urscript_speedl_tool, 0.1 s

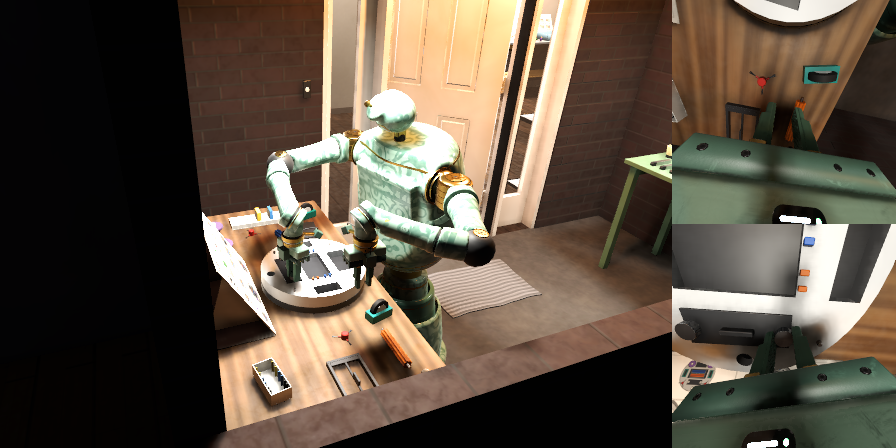R -110 930 1335, 0 100 0, 63 0 -78, 24. L 98 843 1181, 0 100 0, 93 0 37, 24. Base. Camera 1022, 1 49 87, 100 -3 0

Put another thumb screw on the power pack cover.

speedl(in_tool([0.000, 0.000, 0.000, -0.02, -0.02, 2.00]), a=5) # right
rq_move(219) # right
speedl(in_tool([0.000, 0.000, 0.000, 0.00, 0.00, 0.00]), a=5) # left
rq_move(200) # left
set_base([0.000, 0.000, 0.00])
